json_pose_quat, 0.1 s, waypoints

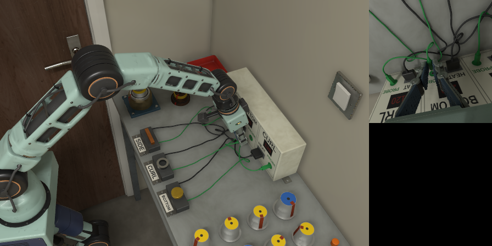R 673 168 65, 31 9 -95, -27 96 0, 12. Camera 386 -609 1083, 9 64 -76, 99 -14 0
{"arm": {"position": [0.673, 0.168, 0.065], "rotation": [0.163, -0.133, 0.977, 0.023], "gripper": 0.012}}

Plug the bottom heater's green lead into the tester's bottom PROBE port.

{"arm": {"position": [0.687, 0.170, 0.065], "rotation": [0.163, -0.132, 0.978, 0.023], "gripper": 0.000}}
